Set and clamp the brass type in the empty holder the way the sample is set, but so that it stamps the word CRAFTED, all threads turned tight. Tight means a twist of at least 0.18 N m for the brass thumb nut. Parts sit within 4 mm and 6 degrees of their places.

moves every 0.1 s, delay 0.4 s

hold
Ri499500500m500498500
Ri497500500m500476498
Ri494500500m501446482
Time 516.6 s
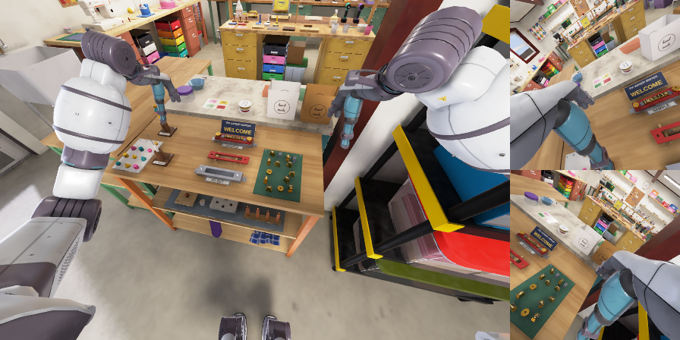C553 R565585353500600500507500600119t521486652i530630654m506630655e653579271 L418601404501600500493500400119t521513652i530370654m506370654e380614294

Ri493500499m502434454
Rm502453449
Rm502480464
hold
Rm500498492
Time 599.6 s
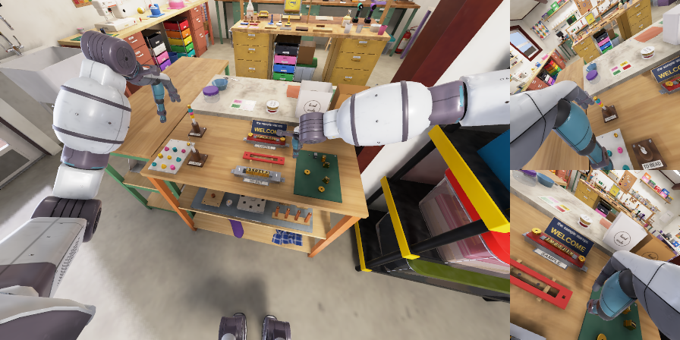C553 R553646387500600501525500597009t521537653i523579655m509554593e631536305 L418601404501600500493500400119t521513652i530370654m506370654e380615293

R517508505
R508506502
hold
hold
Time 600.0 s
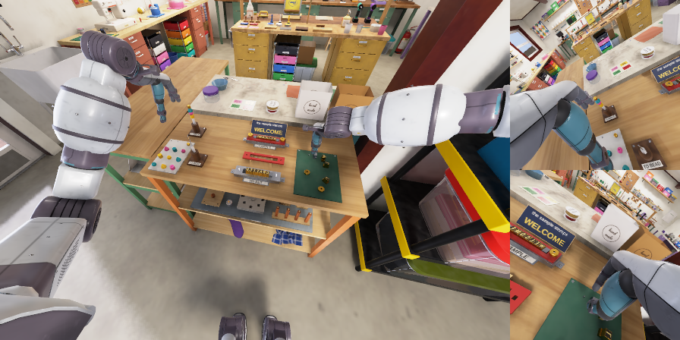C553 R574647393500600499523501597010t521537653i523579655m509554593e641539296 L418601404501600500493500400119t521513652i530370654m506370654e379615294

R499500500
R500501500
R500506500
R499511499
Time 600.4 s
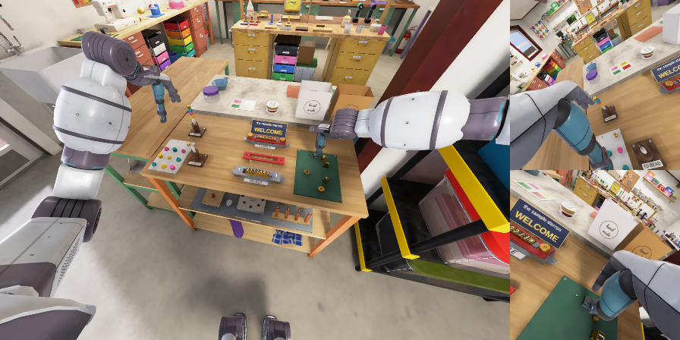C553 R578649394500600500522501597010t521537653i523579655m509554593e643542294 L418601404501600500493500400119t521513652i530370654m506370654e380615293

R499514499500501499500
R500514499
R500512500
R500509500
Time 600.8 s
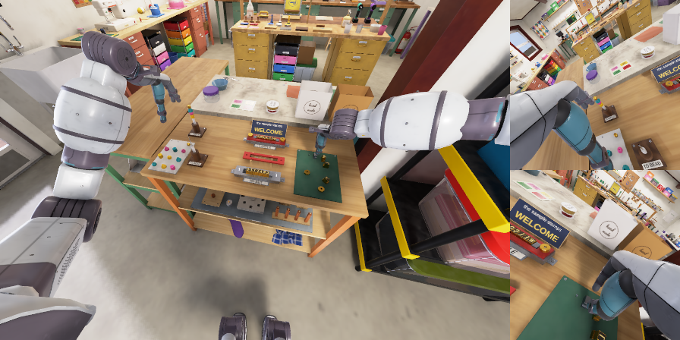C553 R578650395500600500522500597010t521537653i523579655m509554593e643542294 L418601404501600500493500400119t521513652i530370654m506370654e380615294

R500506500
hold
hold
R500499500
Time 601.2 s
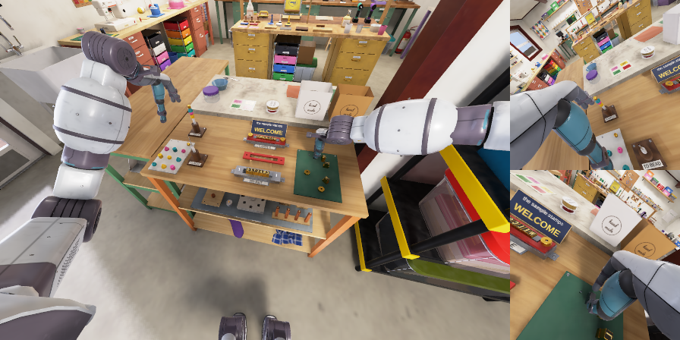C553 R578656394501600500523500597010t521537653i523579655m509554593e641546295 L418601404501600500493500400119t521513652i530370654m506370654e380615293

Rt500501500i500498500
Rt500504500i501495500
R500501500i501495500
R500502500t500504500i501495500
Rt500502499i500497499
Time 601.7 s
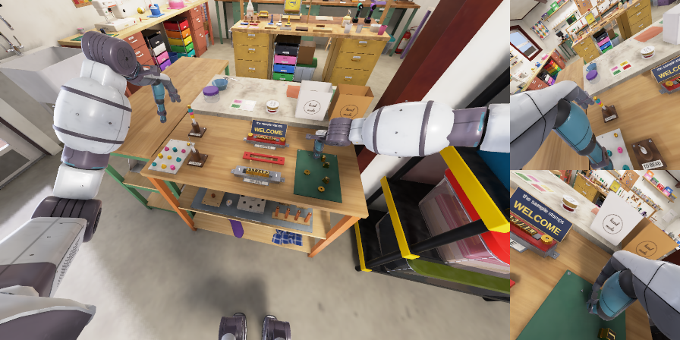C553 R578657394501600500523500597009t521537653i523579655m509554593e641546296 L418601404501600500493500400119t521513652i530370654m506370654e380615294

Rt501507498i501492497m500500497
R500499500t501512496i502487495m500499496
R500489500t501513496i502487496
R498479499t501513496m500500496
R487472496m500500496e500484500
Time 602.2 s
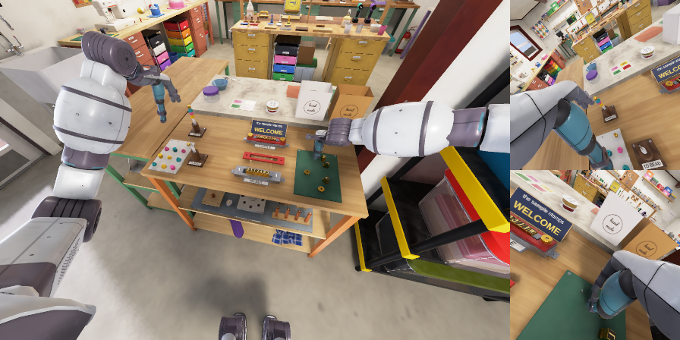C553 R578657394501600500523500597005t521539653i524576655m509554593e641546296 L418601404501600500493500400119t521513652i530370654m506370654e380615294

R472474492t502512497m500500496e494485506
R454482488499500500500i502487496m500500496e484490516
R442492485498500500500e476496524
R436499483497500500500m500500496e470501529
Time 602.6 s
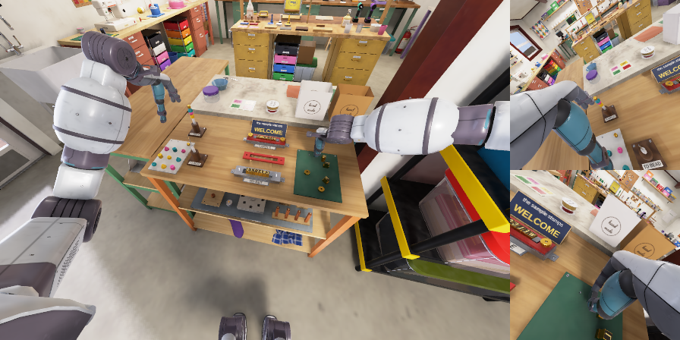C553 R577651394500600500524500597003t521541652i524575655m509554587e642542294 L418601404501600500493500400119t521513652i530370654m506370654e379615293

R436501483498501500500e467502529
R436499483498501501500e464502529
R436499482m500501498e461503529
R437502481498500500500e457505529
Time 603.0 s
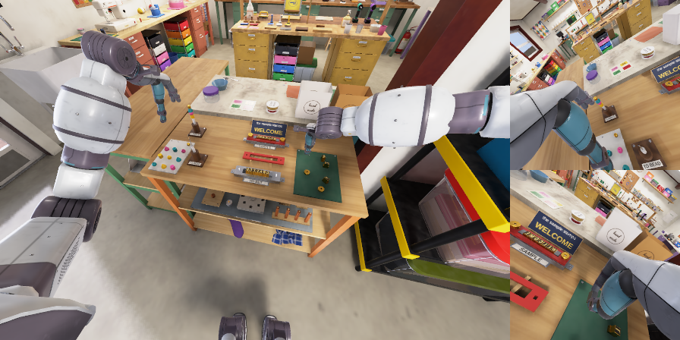C553 R560645389500600499523501597003t521540653i524574655m509554583e636540301 L418601404501600500493500400119t521513652i530370654m506370654e379615294

R437500483498500500500e456504527
R437499484e454505525
R438502483498501501500e453507523
R446502485
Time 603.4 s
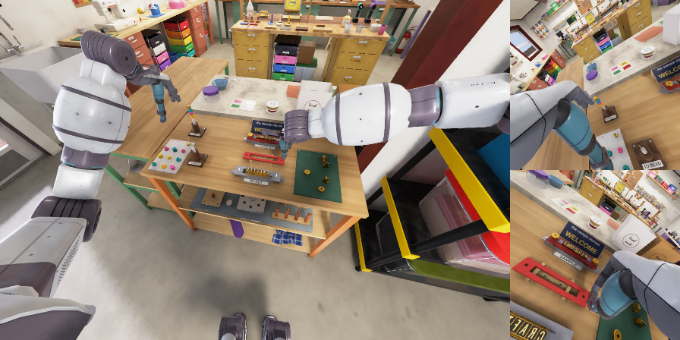C553 R533645382499600496525504597003t521540653i524574655m509554580e621541313 L418601404501600500493500400119t521513652i530370654m506370654e379615294

R457505487499500500500
R471508491499500500500
R482509496
R492507498
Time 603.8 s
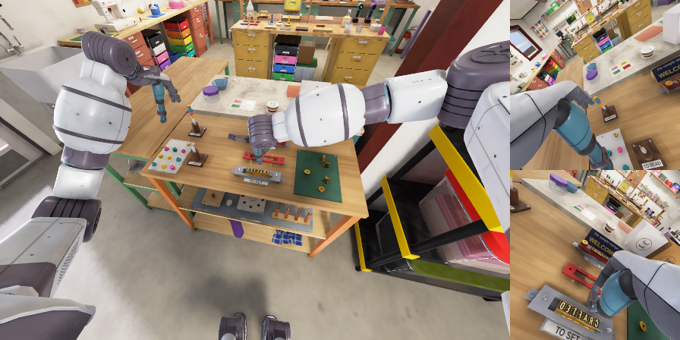C553 R506645375499600494525506597004t521540653i524574655m509555579e602543324 L418601404501600500493500400119t521513652i530370654m506370654e380615293

hold
R501500500500500501500
hold
R500500500
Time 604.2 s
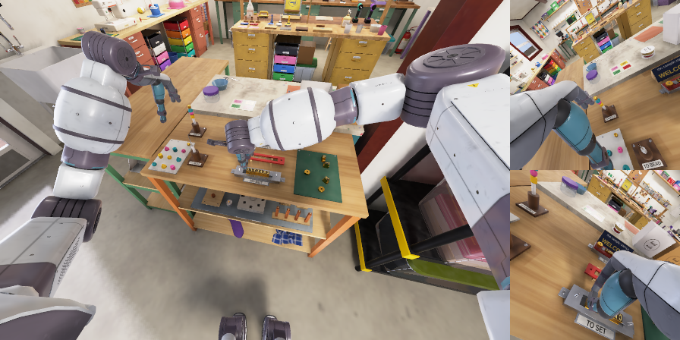C553 R492649371499600492526508596004t521540653i524574655m509555579e589548329 L418601404501600500493500400119t521513652i530370654m506370654e380615294

R499502500500501499500
R499504500
R499506500500502499500
R500506501500502499500
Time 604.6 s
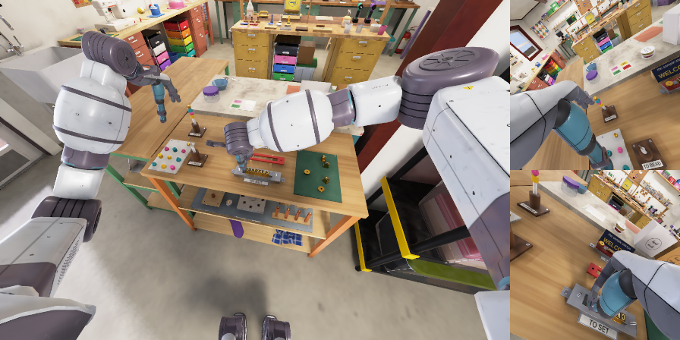C553 R492649371498600492526508596004t521540653i524574655m509555579e590548329 L418601404501600500493500400119t521513652i530370654m506370654e379615294

R501506500500501499500
R501506500
R500505500
R500504500
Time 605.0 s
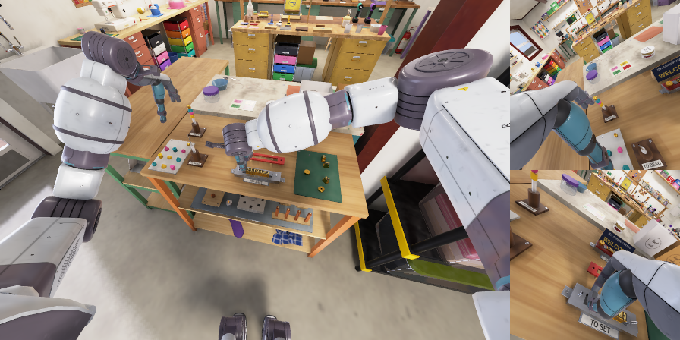C553 R491651371499600492527508596004t521540653i524574655m509555579e588549329 L418601404501600500493500400119t521513652i530370654m506370654e380615293

R500503500
R500503500
R500502500
R501502501
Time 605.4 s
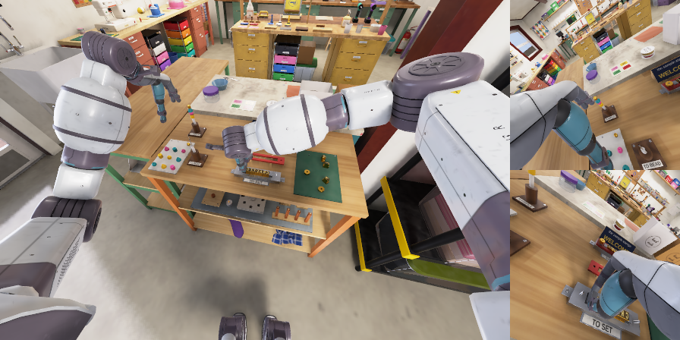C553 R491653371500600492528507596004t521540653i524574655m509555579e587550330 L418601404501600500493500400119t521513652i530370654m506370654e379615294

R500502501501500500500
R500502500502500499500
R500502499504500499500
R500503498506500499500
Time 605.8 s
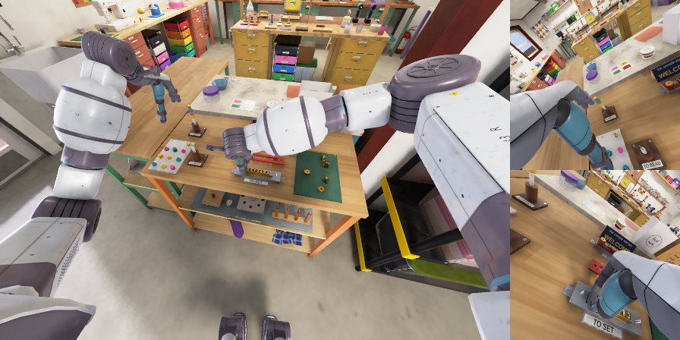C553 R491654371500600492528508596004t521540653i524574655m509555579e587551330 L418601404501600500493500400119t521513652i530370654m506370654e380615294

R500503498506500499500
R499502498505500499500
R499502499503500499500
hold
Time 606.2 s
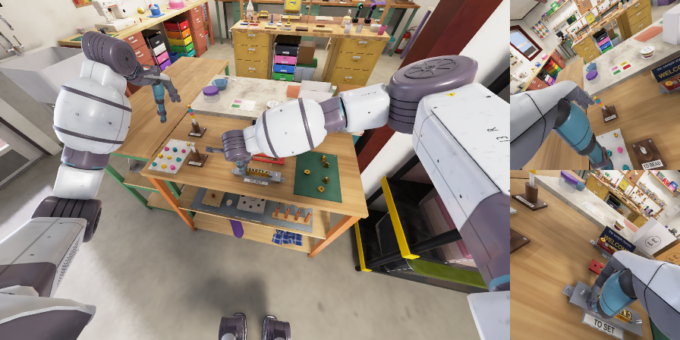C553 R491655371501600496528503596004t521540653i524574654m509555579e586552330 L418601404501600500493500400119t521513652i530370654m506370654e380615294

hold
Rt502507498i501494498
R500503500t500501500i500499500
Rt500499500i500501500
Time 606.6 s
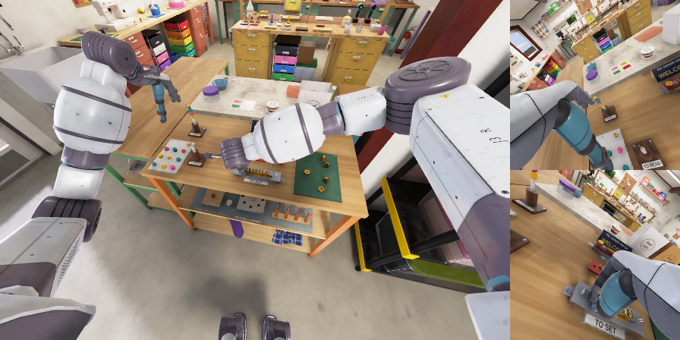C553 R491656371502600502528497596004t521540653i524574655m509555579e585552330 L418601404501600500493500400119t521513652i530370654m506370654e379615294

R500502500
Rt500498500
R500501500t500498500i500501500
R501498500t500494500i499504499
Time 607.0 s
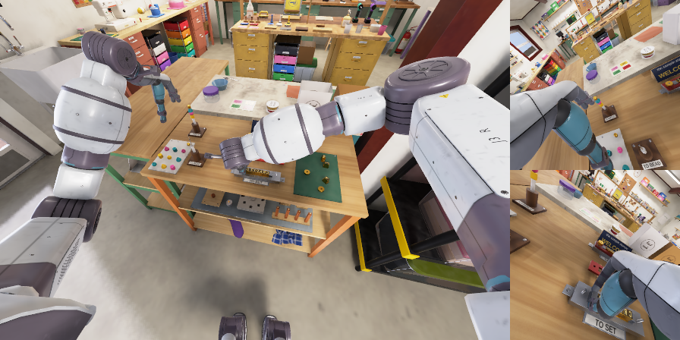C553 R491656371502600502528497596005t521540653i524575655m509555579e585552330 L418601404501600500493500400119t521513652i530370654m506370654e379615294

R501494500t501489500i499510499m500501504
R502487502t501488501i499512500m500499505
R504481505t500489501i498512501m500498509
R514480514t500492500i499509500m499499509
R525484523499499501500t500496500i499505500m499500508
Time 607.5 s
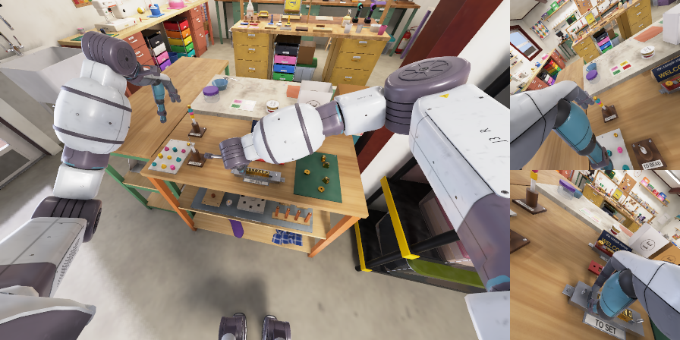C553 R491655371502600502528497596009t521537653i524577655m509555579e585552330 L418601404501600500493500400119t521513652i530370654m506370654e380615293

R535492533498498501500
R540499537498498501500i500501500m500501502
R536506533e524498491
R528511526500499501500e517502493
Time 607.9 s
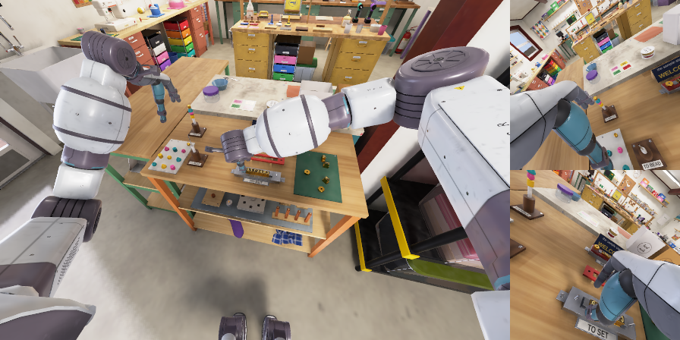C553 R496648375502600502528497596030t521523653i522593654m509553590e592546328 L418601404501600500493500400119t521513652i530370654m506370654e380615294

R517514516500499501500e509506496
R508514508
R503510503
hold
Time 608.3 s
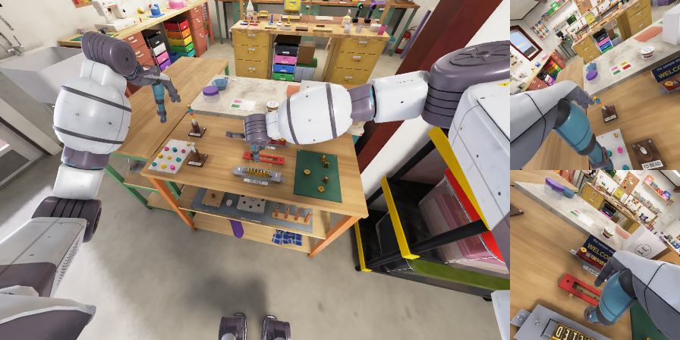C553 R509647387501600500526500597032t521522653i522594654m508554593e599544325 L418601404501600500493500400119t521513652i530370654m506370654e379615293

hold
hold
R500505498
R500509498
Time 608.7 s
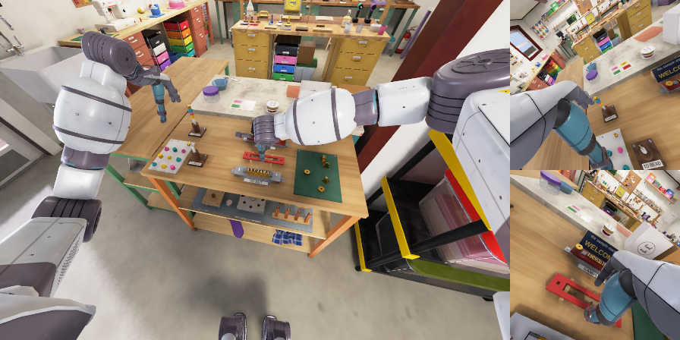C553 R514653392500600500525500597032t521522653i522594654m508554593e602547324 L418601404501600500493500400119t521513652i530370654m506370654e380615293

R500512498
R500511500
R500510500
R500508500
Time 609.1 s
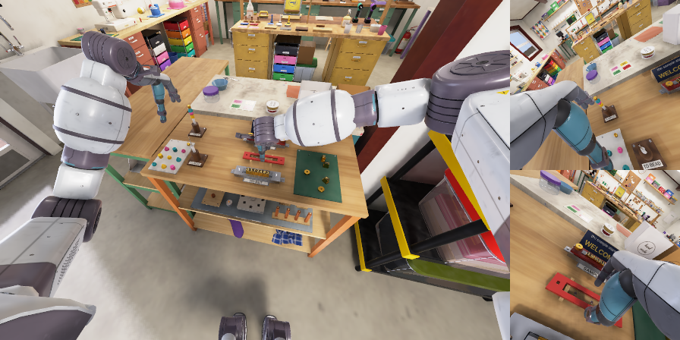C553 R514655391500600500525500597032t521522653i522594654m508554593e602548324 L418601404501600500493500400119t521513652i530370654m506370654e380615294

R500505499
hold
hold
hold
